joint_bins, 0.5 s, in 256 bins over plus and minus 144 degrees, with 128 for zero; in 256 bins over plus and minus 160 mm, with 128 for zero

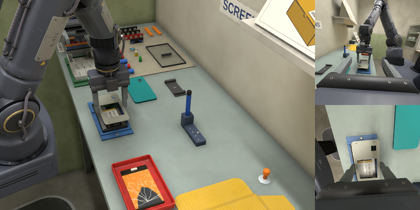R joints -7 25 13 126 -38 43 -28, 344 -130 41, 1 0 -100, 98 -22 1, 73. L joints 20 37 2 110 53 89 -148, 371 100 164, -20 -98 0, -98 20 0, 94. Torso joints 498. Base. Camera -14 -908 640, 46 68 -58, 83 -55 1

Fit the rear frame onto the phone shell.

128 127 128 130 128 127 128 146 128 128 128 128 128 128 128 217 128 128 128 128
